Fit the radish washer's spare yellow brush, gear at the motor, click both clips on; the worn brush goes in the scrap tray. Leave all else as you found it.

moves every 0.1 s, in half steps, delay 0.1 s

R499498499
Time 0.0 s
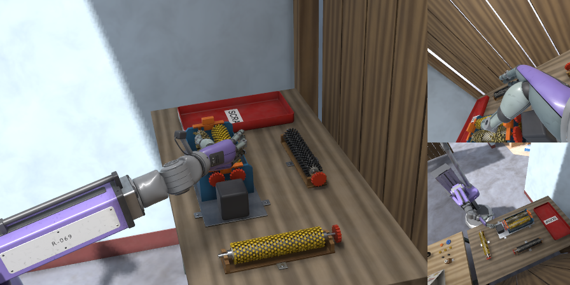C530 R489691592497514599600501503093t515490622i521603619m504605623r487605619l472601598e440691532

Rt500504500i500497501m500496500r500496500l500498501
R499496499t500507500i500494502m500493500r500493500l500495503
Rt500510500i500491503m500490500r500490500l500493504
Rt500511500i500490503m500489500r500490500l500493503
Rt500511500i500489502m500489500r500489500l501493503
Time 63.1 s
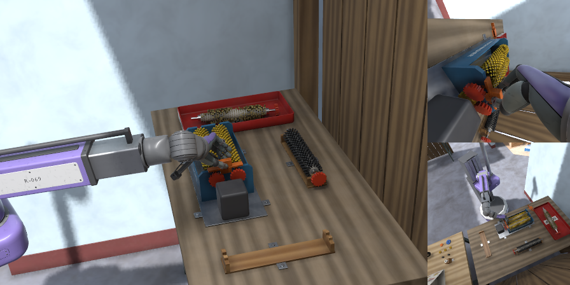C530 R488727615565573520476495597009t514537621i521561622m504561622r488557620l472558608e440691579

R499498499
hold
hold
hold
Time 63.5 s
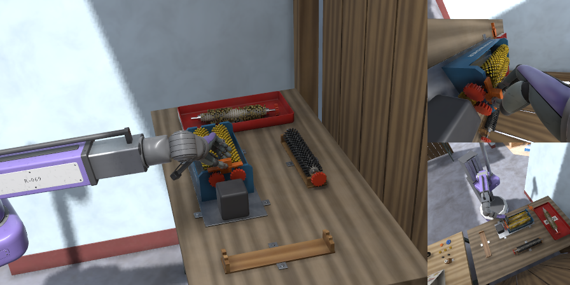C530 R488726615565573520476495597009t514537621i521561622m503561622r488557620l472558608e440691580

Rt503514495
hold
Rt505527486i499484495m501489495
R500500497t508542471i499474489m501484492
R500504497t510546466i499470487m501482491r500499499
R499510499i500469486m502481491r500498499
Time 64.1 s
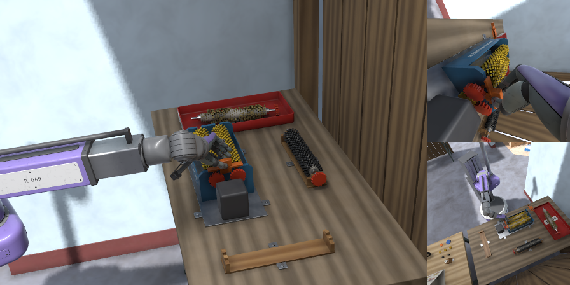C530 R488727615565573520476495597007t515538621i520561622m503561622r488558620l472558608e440691579

R499514499m503480490r500497499l500499500
R499520499i499468486r500498500
R499522499t511546463i500469487m500482492r500499500
hold
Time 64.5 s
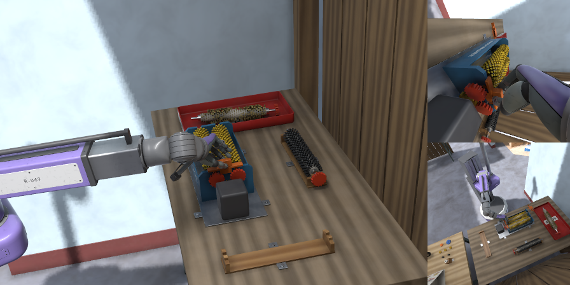C530 R488727615566572520477495597007t513539621i520561622m508561623r487557620l472558608e440692579

R499516499
R501508499
R501502499
R500494500
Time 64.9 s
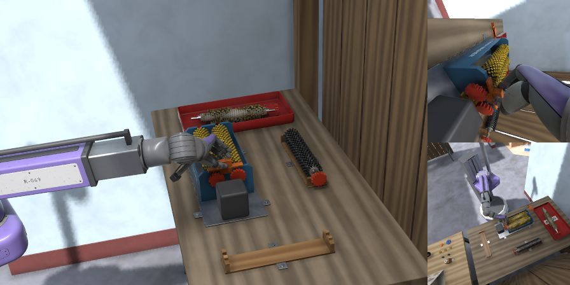C530 R488727615566573520477495597007t513539620i519561622m505562623r487557620l472558608e440692579

R500490500
hold
R499492499
hold
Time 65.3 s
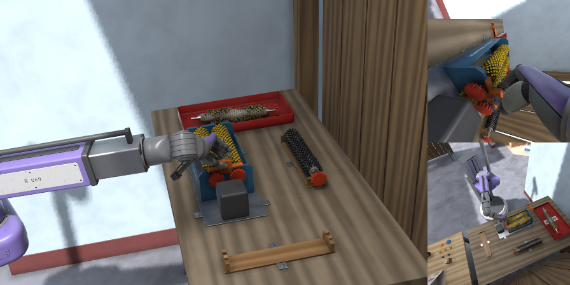C530 R488727615565573519476496597007t515539621i521561623m505562623r487556619l472558608e440691579

hold
R499494499t504527485i499484495m500491496
R499496499t499500500i499500500m500499500
Rt500499500i500501500m500501500r500501500l500501500
hold
Rt500500499i501500500m500500499r500502500l500502500
Rt500500499m500501499r500502500l500502500
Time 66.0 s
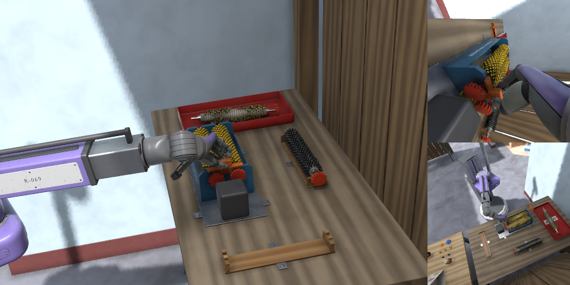C530 R489726615565573519476496597012t515537621i521564623m505564624r487557619l472558608e440691579

Rt500496499i500504500m500504499r500506500l500506500
Rt500489500i500508500m500508499r500510500l501507500
R494492500t500490501m499506500r500509500l499511500
R490484498t500494501i500503500m499502500l500508500
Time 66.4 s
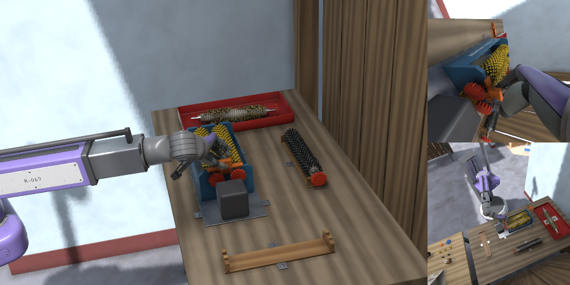C530 R488726615565573519476495597027t515528621i521571623m505571623r487566619l473566608e440691579

R486472496i500499500m499498500
R485460498i500497500l500502500
R492448499i500497500m500498500
R504440502
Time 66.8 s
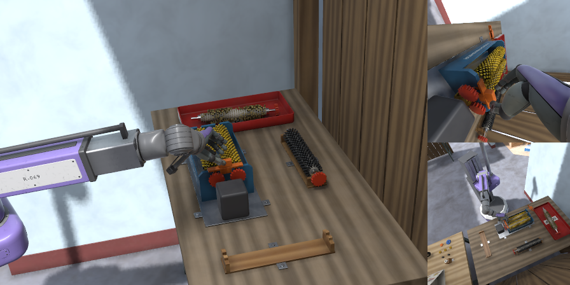C530 R486720615565573519476496597027t515527621i521569623m504569623r487568619l472571608e438687579

R511444501
R513454502
R508470501
hold
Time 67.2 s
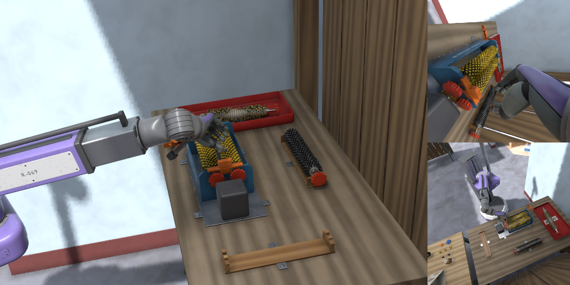C530 R488710615565573519476496597026t515527621i521568623m504568623r487568619l472572608e440678579

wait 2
Rt500500501i500501500l500501500
Rt500496502i499507501m500496498r500499500
Rt500484503i498518500m500486492r500491497l501496500
Rt500472501i496528497m501475478r502477484l505477493
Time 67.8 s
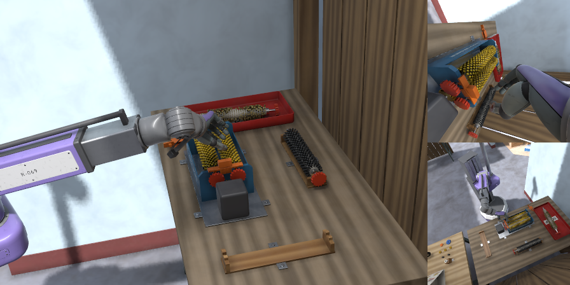C530 R488709615565573519476495597029t514525623i520572624m504566622r487568619l472572608e440677579

Rt501469499i496528495m502475471r503467467l509465478
Rt501477497r503474467l508468465
Rt500488498m501493488r502486475l505483473
Rm500497493r501497492l502496484
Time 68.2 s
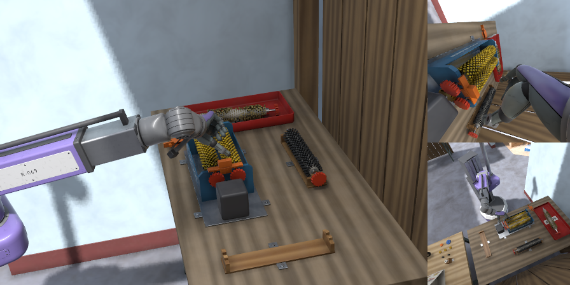C530 R488709615565573519476495597063t515492622i516602619m506539593r491533586l480535583e440677579

Rm500498495r500499497l502499493
R497498503t500502500i499498501m500499496r500499497l502499495
R488502516t500506500i499495502
R478506535t500509500i499492502r500500497
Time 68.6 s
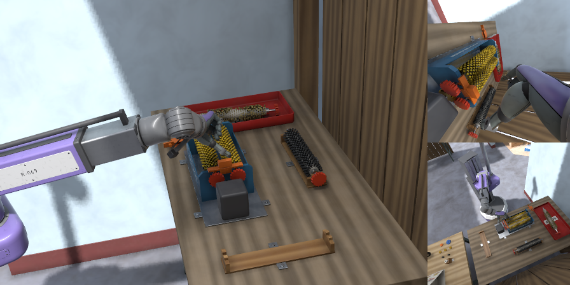C530 R488709615565573519476495597064t515490622i516603619m506537588r491532581l482533572e440677579

R464510561497498500500t500510500i500491503
R452512585t500511500i500490502
R444512597497496500500t500511500i500492502
R440514601497496500500t500511500i500491502
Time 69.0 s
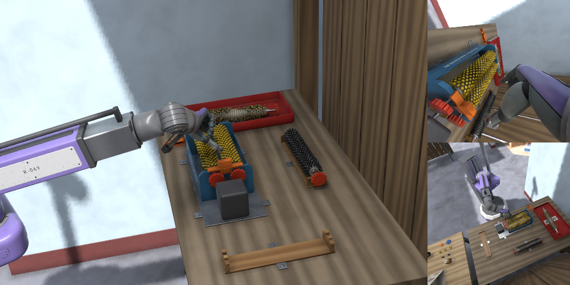C530 R481712629565573519475497597045t515503622i515591622m506536587r491532578l482532570e432679593

R440518601497496500500t500505500i500502500
R437522601500496500500t501514499i501485501m500499498r500499498l500500499
R436528597500496500500t500495500i500498500m501500500r500500499l500500501
R436532594501496499500t500496500i500496500m500500501
